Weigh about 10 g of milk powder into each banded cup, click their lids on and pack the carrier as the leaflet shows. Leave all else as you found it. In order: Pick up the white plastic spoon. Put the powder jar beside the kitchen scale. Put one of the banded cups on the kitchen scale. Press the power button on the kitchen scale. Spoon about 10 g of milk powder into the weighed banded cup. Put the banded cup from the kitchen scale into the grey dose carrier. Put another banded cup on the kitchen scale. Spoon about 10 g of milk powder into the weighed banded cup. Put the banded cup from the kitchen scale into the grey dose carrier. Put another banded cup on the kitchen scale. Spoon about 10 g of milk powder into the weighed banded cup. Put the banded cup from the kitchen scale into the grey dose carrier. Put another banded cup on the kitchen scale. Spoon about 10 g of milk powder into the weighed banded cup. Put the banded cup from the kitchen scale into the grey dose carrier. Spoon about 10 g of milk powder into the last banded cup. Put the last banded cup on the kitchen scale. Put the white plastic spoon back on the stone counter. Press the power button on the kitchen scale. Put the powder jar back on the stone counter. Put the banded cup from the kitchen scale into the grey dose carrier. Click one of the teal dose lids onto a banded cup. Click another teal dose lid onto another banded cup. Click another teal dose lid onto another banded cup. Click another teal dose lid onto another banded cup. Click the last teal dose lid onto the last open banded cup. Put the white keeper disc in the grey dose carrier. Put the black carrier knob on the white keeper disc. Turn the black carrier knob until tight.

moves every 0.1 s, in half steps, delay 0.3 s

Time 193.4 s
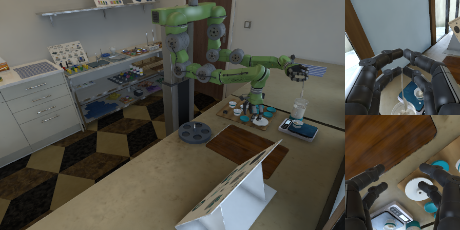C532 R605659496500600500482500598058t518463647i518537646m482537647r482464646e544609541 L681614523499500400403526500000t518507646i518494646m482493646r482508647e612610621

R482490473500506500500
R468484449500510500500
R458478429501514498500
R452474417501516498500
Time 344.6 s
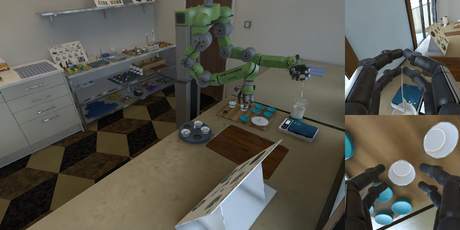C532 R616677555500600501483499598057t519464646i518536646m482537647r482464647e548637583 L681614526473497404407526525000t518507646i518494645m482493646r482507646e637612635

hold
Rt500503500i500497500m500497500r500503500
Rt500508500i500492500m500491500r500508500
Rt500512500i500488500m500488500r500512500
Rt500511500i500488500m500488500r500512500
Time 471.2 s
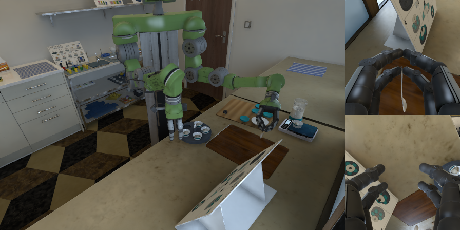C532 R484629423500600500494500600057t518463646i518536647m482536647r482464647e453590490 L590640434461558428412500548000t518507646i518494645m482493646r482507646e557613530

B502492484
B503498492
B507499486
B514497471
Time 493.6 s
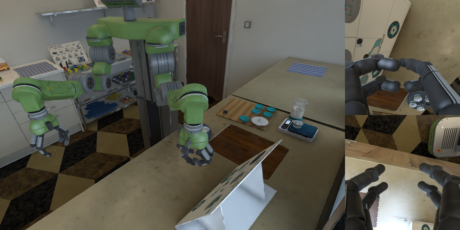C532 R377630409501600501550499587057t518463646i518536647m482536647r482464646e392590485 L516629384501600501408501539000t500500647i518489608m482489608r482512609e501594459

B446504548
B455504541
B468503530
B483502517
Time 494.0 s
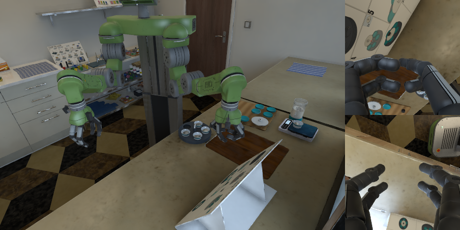C532 R413628423500600500536500593057t518463646i518536647m482536647r482464647e414590497 L554628418500600499403500525000t500500647i518489608m482489608r482512609e526594487

B492503509
B490510514
B480521526
B470531539
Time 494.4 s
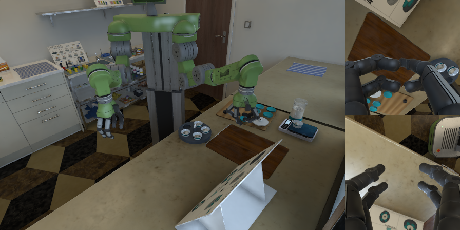C532 R428628430500600500529500596057t518463646i518536647m482536647r482464647e422590502 L569628437500600499402500518000t500500647i518489608m482489608r482512609e535594499

B462537548
B458539553
B460538551
B465534545
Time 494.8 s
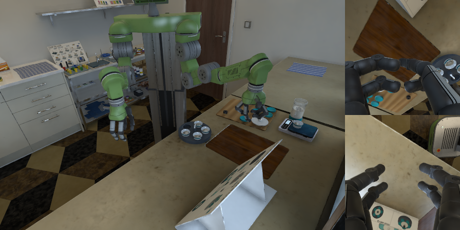C532 R451629431501600501521499598057t518463646i518536647m482536647r482464647e445590507 L591628450501600500400501509000t500500647i518489608m482489608r482512609e557594516

B474526534
B484515521
hold
hold
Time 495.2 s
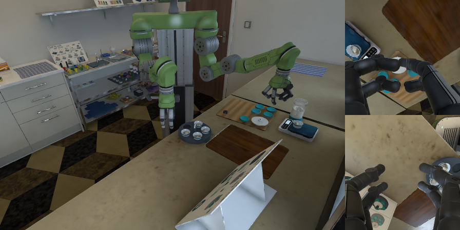C532 R495628446499600500506500600057t518463646i518536647m482536647r482464647e472590514 L631629485499600499400499494000t500500647i518489608m482489608r482512609e582594539

hold
hold
hold
hold
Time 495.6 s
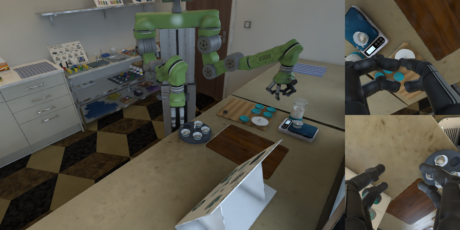C532 R498629446500600500504500600057t518463646i518536647m482536647r482464647e474590515 L633628488500600500400500492000t500500647i518489608m482489608r482512609e584594541

L500498506
hold
hold
hold
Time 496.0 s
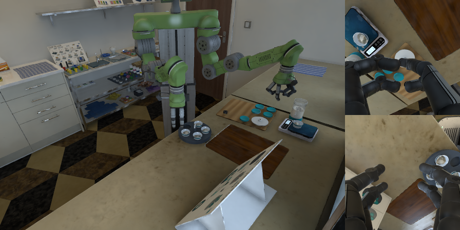C532 R500628447500600500504500600057t518463646i518536647m482536647r482464647e474590516 L634629489500600500400500492000t500500647i518489608m482489608r482512609e584594542

L501502503500512500500
L506506506500528500500
L509510509500548500500
Re501498496 L509514509500564500500e507514498
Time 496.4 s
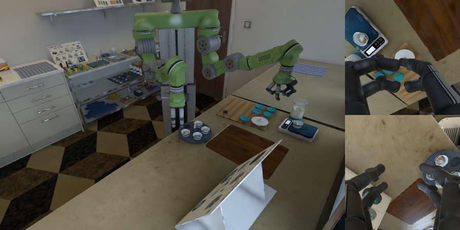C532 R498629446500600500504500600057t518463646i518536647m482536647r482464647e474590516 L633629489500600500400500493000t500500647i518489608m482489608r482512609e584594541

L510516508500572500500
L511516506500572500500
L511516506500572500500
L510518508500572500500
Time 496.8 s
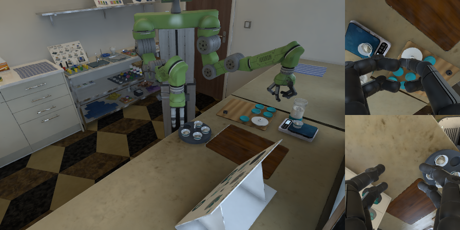C532 R499629447500600500504500600057t518463646i518536647m482536647r482464647e474590516 L636632490500600500405500532000t500500647i518489608m482489608r482512609e585596542

L512516508498572499500
L512516508498572499500
L512516508500572500500
L510516508501572498500
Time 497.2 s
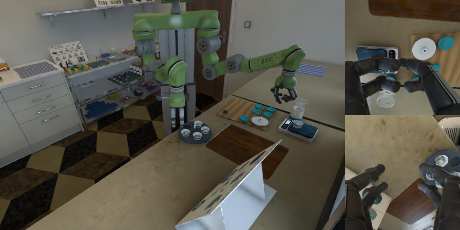C532 R499629446500600500504500600057t518463646i518536647m482536647r482464647e474590516 L639636491500600500441500581000t500500647i518489608m482489608r482512609e586596543

L511516506501572498500
L511518506500572500500
L512516508500572500500
L512516508500574500500
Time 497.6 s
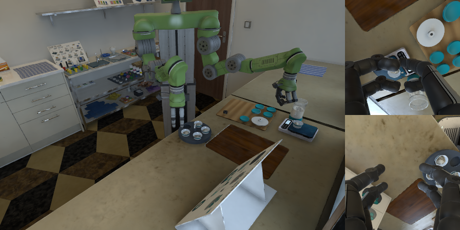C532 R499629446500600500504500600057t518463646i518536647m482536647r482464647e474590516 L642640492500600500485500599000t500500647i518489608m482489608r482512609e587596543

L512516508498572499500
L510518508498572499500
L510516508500572500500
L511516506501572498500
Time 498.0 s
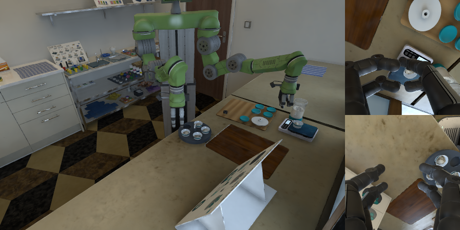C532 R499629446500600500504500600057t518463646i518536647m482536647r482464647e474590516 L645644493500600500540500592000t500500647i518489608m482489608r482512609e589596544

L511516506501572498500
L512518508500572500500
L512516508500572500500
L512516508498574499500
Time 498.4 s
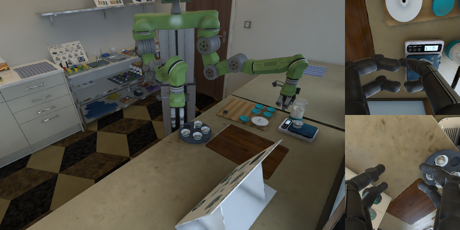C532 R499629446500600500504500600057t518463646i518536647m482536647r482464647e474590516 L648648494500600500582500558000t500500647i518489608m482489608r482512609e590597544

L510516508498574499500
L511516506501572498500
L511516506501572498500
L512516508500572500500
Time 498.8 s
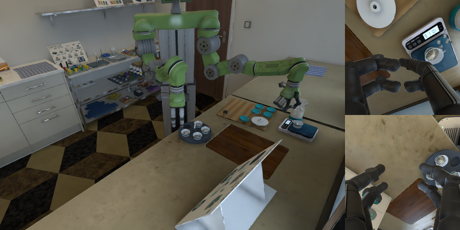C532 R499629446500600500504500600057t518463646i518536647m482536647r482464647e474590516 L651653495500600500600500506000t500500647i518489608m482489608r482512609e592598544

L512516508500572500500
L513516506498572499500
L510516508498572499500
L510516508500572500500
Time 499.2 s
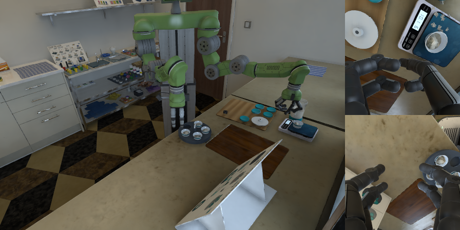C532 R499629446500600500504500600057t518463646i518536647m482536647r482464647e474590516 L654657496500600501588501453000t500500647i518489608m482489608r482512609e594599543

L510516508500572500500
L513516506499574497500
L512516508499574497500
L510516508500572500500
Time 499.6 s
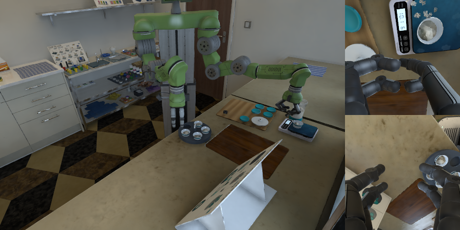C532 R499629446500600500504500600057t518463646i518536647m482536647r482464647e474590516 L657661497499600500551501414000t500500647i518489608m482489608r482512609e596600543

L511516506500572500500
L511516506498568499500
L508512507500554500500
L504506506501538498500
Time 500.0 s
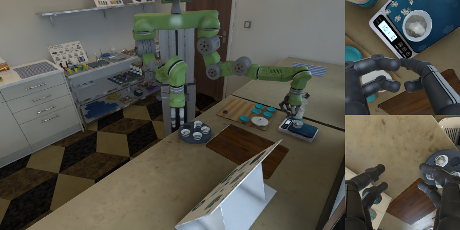C532 R499629446500600500504500600057t518463646i518536647m482536647r482464647e474590516 L660665498500600500498500400000t500500647i518489608m482489608r482512609e598602543

L501502504499518497500
hold
L497496501500500500500
hold
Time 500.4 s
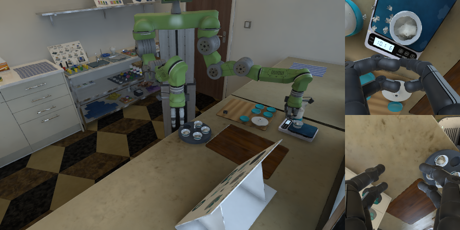C532 R499629446500600500504500600057t518463646i518536647m482536647r482464647e474590516 L662668499500600500463500407000t500500647i518489608m482489608r482512609e598602543

hold
L499510504
L498522506
L498532506
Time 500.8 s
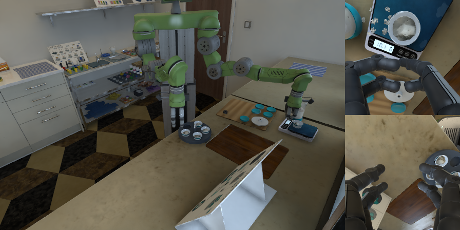C532 R499629446500600500504500600057t518463646i518536647m482536647r482464647e474590516 L662667498500600500462500407000t500500647i518489608m482489608r482512609e599602543

L499536504498500499500
L499530504
L499520504
L499514504
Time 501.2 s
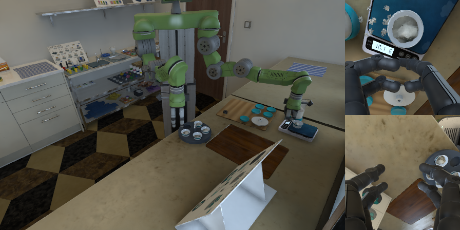C532 R499629446500600500504500600057t518463646i518536647m482536647r482464647e474590516 L662673499500600500462500407000t500500647i518489608m482489608r482512609e599606543

L497510503
L497506501
L497502503
L497494503
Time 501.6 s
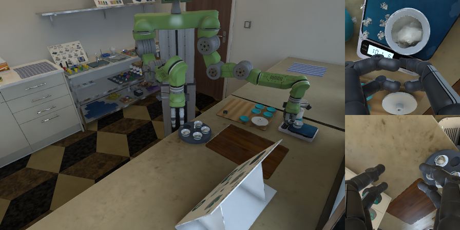C532 R499629446500600500504500600057t518463646i518536647m482536647r482464647e474590516 L663678499500600500462500407000t500500647i518489608m482489608r482512609e599608543

L497482503t500501500
L497462501
L497448501
L497452503
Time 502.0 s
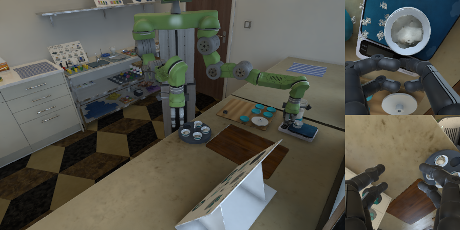C532 R499629446500600500504500600057t518463646i518536647m482536647r482464647e474590516 L662677499500600500462500407000t500499647i518489608m482489608r482512609e599607544

L497468503
L497486503
L499494502
hold
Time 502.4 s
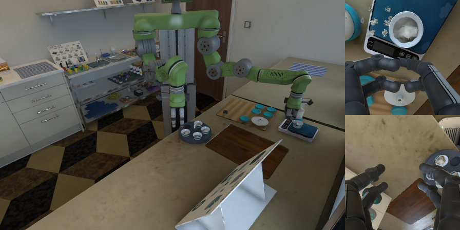C532 R499629446500600500504500600057t518463646i518536647m482536647r482464647e474590516 L662668499500600499462500407000t500500647i518489608m482489608r482512609e598603544

hold
hold
Lt503511504i500497511m500496511r500503511
Lt508533508i500480531m500480531r500520531
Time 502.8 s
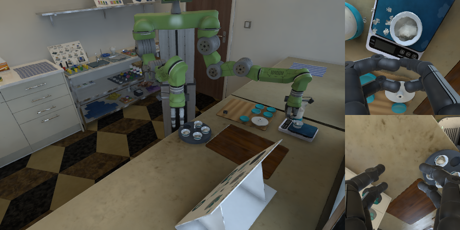C532 R499629446500600500504500600057t518463646i518536647m482536647r482464647e474590516 L663668499500600500462500407000t500500647i518489608m482489608r482512609e599603544

Lt513556505i500454538m500454538r500546538
Lt514557497i500444525m500444526r500555525
Lt510539494i500460509m500460509r500539509
Lt506522493i500478499m500478499r500522499
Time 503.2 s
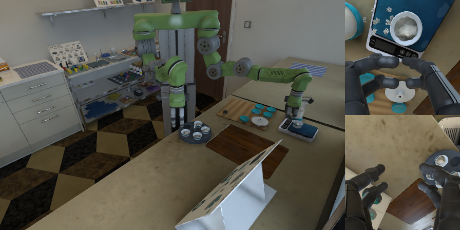C532 R499629446500600500504500600057t518463646i518536647m482536647r482464647e474590516 L662667499500600500462500407026t505521653i518479630m482479630r482522631e599603544

hold
Lr500504499
L497496503t501498499i500502499m500502499r500498499
L494486511500498500500t500491500i500509500m500509500r500492500
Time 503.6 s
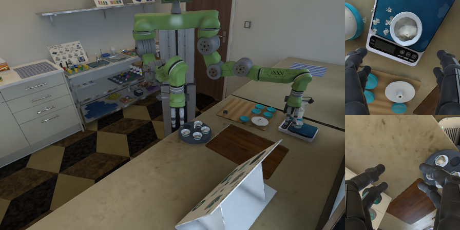C532 R499629446500600500504500600057t518463646i518536647m482536647r482464647e474590516 L663667499500600500462500407126t518572648i518428647m482429647r482572647e599603544

L493470521500494500500t500487500i500511500m500511500r500489500
L492448535500488500500t500489500i500511500m500511500r500489500
L496428549502484501500t500493500i500511500m500511500r500489500
L515422556501480503500t500495500i500511500m500511500r500489500
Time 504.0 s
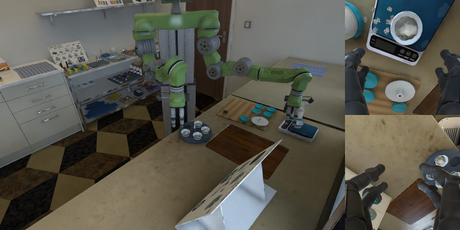C532 R499629446500600500504500600057t518463646i518536647m482536647r482464647e474590516 L662666500500600500463500407119t518568647i518433647m482433647r482568647e598602545

L537426552501478503500t500495500i500504500m500504500r500496500
L562442548502480501500t500494500i500504500m500504500r500496500
L580460546502480501500t500502500i500504500m500504500r500496500
L587480542500480500500t500493501i500519500m500519500r500481500
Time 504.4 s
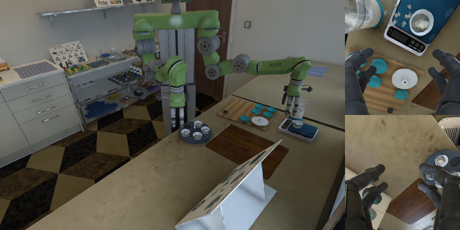C532 R499629447500600500504500600057t518463646i518536647m482536647r482464647e474590516 L666649511500600500478500403094t518556647i518447647m482447647r482554647e599596550

L583492536500482500500t500499500i500501500m500501500r500499500
L562496529501486498500t500494500i500505500m500505500r500495500
L540496520499492497500t500500499i500492499m500492499r500508499
L516498509499496497500
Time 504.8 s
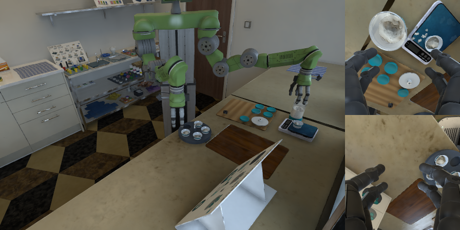C532 R499629446500600500504500600057t518463646i518536647m482536647r482464647e474590516 L682644519499600500490500400080t518552648i518456647m482456647r482544647e614589550

hold
L497498503i500497500m500497500
Lr500501500
hold
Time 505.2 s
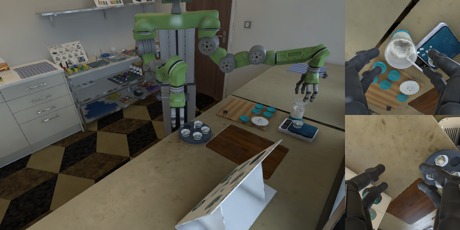C532 R499629446500600500504500600057t518463646i518536647m482536647r482464647e474590516 L690644522498600500496500400084t518551647i518451646m482451647r482549647e618588550

hold
hold
L497498503
hold
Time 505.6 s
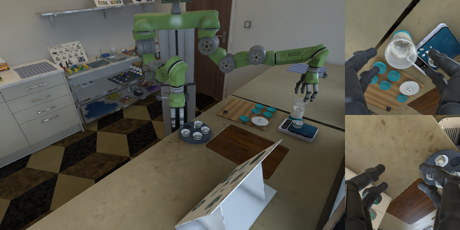C532 R499629446500600500504500600057t518463646i518536647m482536647r482464647e474590516 L690644522499600500496500400086t518551647i518449647m482449647r482551646e618588550

hold
L496512505499504497500
L494528506499508497500
L492542506500508500500
L494546504500508500500
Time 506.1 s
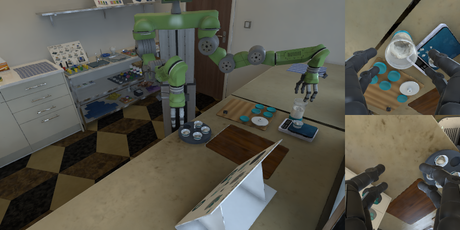C532 R499629446500600500504500600057t518463646i518536647m482536647r482464647e474590516 L690645522500600500495500400086t518551647i518449647m482449647r482551646e618589551

L495542503500506500500
L497530503
L497516503
hold
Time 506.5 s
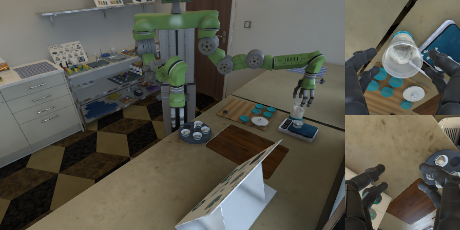C532 R499629446500600500504500600057t518463646i518536647m482536647r482464647e474590516 L689656523500600500489500401086t518551647i518449647m482449647r482551646e617595551

hold
Lt500496500i500503500m500503500r500497500
Lt500491500i500509500m500508500r500491500
Lt500488500i500512500m500512500r500488500
Li500512500m500512500r500488500
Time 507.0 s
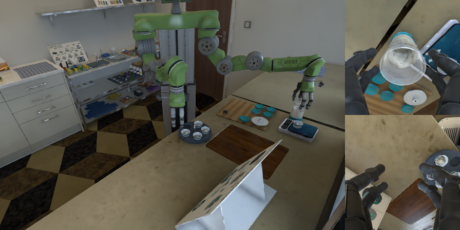C532 R499629446500600500504500600057t518463646i518536647m482536647r482464647e474590516 L689657523500600500489500401085t518550647i518449647m482449647r482551646e617597551

Lt500495500i500512500m500512500r500488500
Lt500495500i500512500m500512500r500488500
Lt500490500i500499500m500499500r500501500
Lt500496499i500506499m500506499r500493499
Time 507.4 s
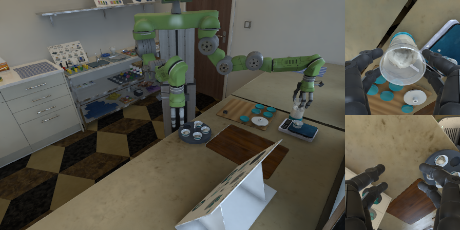C532 R499629446500600500504500600057t518463646i518536647m482536647r482464647e474590516 L689657523500600500489500401061t518539647i518462647m482462647r482538647e617597551

Lt500489498i500519496m500519496r500481496
Lt500482495i500532491m500532491r500470492
L497496501t500480495i500533490m500533490r500468491
L496488501i500531491m500531491
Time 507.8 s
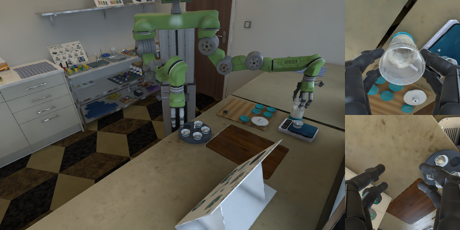C532 R499629446500600500504500600057t518463646i518536647m482536647r482464647e474590516 L689657523500600500489500401056t519536647i518464647m482464647r482536646e617597551

L496476501
L497462503
L497452503
L497458503
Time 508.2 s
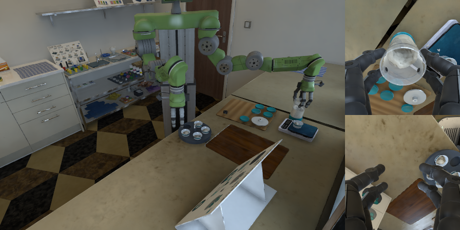C532 R499629446500600500504500600057t518463646i518536647m482536647r482464647e474590516 L689655523500600500489500401055t519536646i518465646m482465646r482536646e616596551

L497470503
L497484503
hold
hold
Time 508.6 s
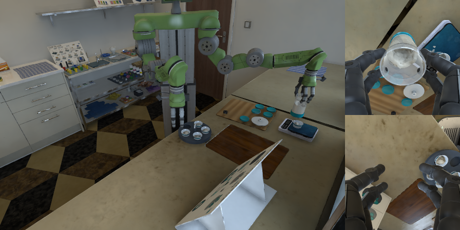C532 R499629446500600500504500600057t518463646i518536647m482536647r482464647e474590516 L689648523500600500489500401055t519536646i518465646m482465646r482536646e617591551

R485504501500502500500 L480492496
R465510503500504500500 L462484487500502500500
R439516513500508500500 L435476474500504500500
R418516530500512500500 L412474460500506500500
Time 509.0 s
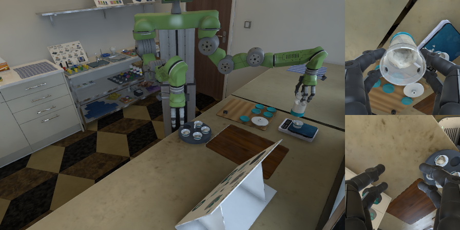C532 R498629446500600500504500600057t518463646i518536647m482536647r482464647e474591516 L688647522500600500489500401055t519536646i518465646m482465646r482536646e616591551

R418504551500514500500 L399478454500506500500
R429488563500512500500 L396484451500506500500
R453482554500510500500 L399492449499506502500
R475484538502506501500 L401500448501506503500
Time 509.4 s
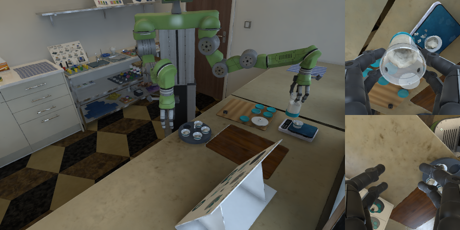C532 R483632452500600500512500599057t518463646i518536647m482536647r482464647e466595523 L671643514501600500485500401055t519536646i518465646m482465646r482536646e603594550

R490490518 L402504446501506503500
R496498505 L401504444501506503500
R497500501502502501500 L399502443499506502500
R497500503 L396500446499506502500
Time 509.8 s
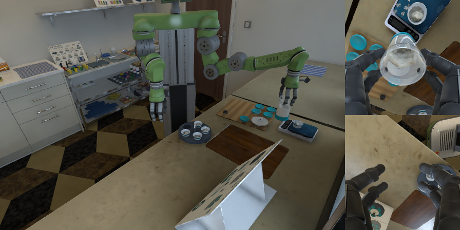C532 R477628460500600499517501599057t518463646i518536647m482536647r482464647e462594531 L650642503501600500481500402055t519536646i518465646m482465646r482536646e589597548

R496498505500500500500 L397502449499506502500
L399502449499506502500
R499498504 L399502448501506503500
L398502445501506503500
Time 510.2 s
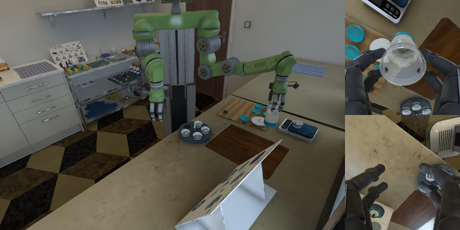C532 R476629460500600500518500598057t518463646i518536647m482536647r482464647e462593531 L628643491501600500477500403055t519536646i518465646m482465646r482536646e578604546

L400502446499506502500
L399504448499506502500
L399502448499506502500
L399500448500506500500
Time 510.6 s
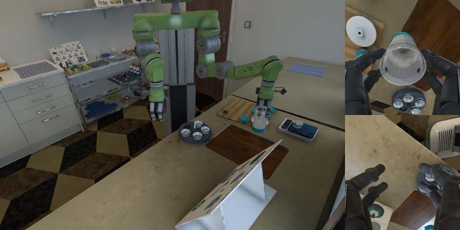C532 R477629460500600500517500598057t518463646i518536647m482536647r482464647e462593531 L607644479501600500472500404055t519536646i518465646m482465646r482536646e570607543

L401500448498506499500
L401500448497506501500
L399502448499506502500
L399502449499506502500e465488465
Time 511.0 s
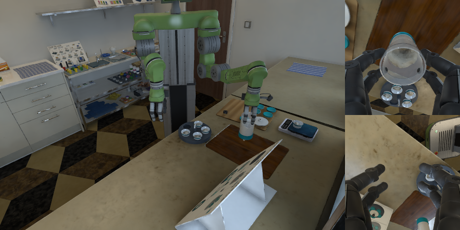C532 R477629460500600500517500598057t518463646i518536647m482536647r482464647e462593531 L585645467501600500468501405055t519536646i518465646m482465646r482536646e563608537

L401502450497506501500e465478467
L401502450497506501500
L399504454497506501500t499480495i501531491m501530492r501468491
L399504454497506501500i501530491m501530492r501468491
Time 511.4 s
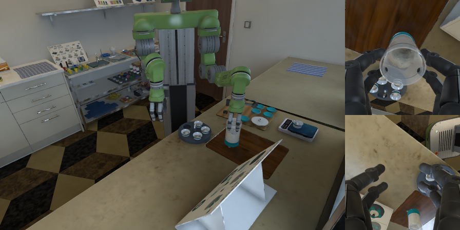C532 R476629460500600500517500598057t518463646i518536647m482536647r482464647e462593531 L561646454501600501463501407055t519536646i518465646m482465646r482536646e556606529

L399506454497506501500i501531491m501530492r501468491
L399508456497506501500i501531491m501530491r501468491
L400508458497506501500i501531491m501530491r501468491
L407508463497506501500i501531491m501530492r501468491
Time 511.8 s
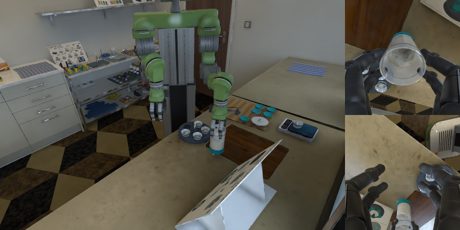C532 R476629460500600500517500598057t518463646i518536647m482536647r482464647e462593531 L542648445501600501460501409055t519536646i518465646m482465646r482536646e547605519

L433514473i501531491m501530492r501468491
L463518485i501530491m501530492r501468491
L485522493i501530491m501530492r501468491
L496522499i502531491m502530492r502468491
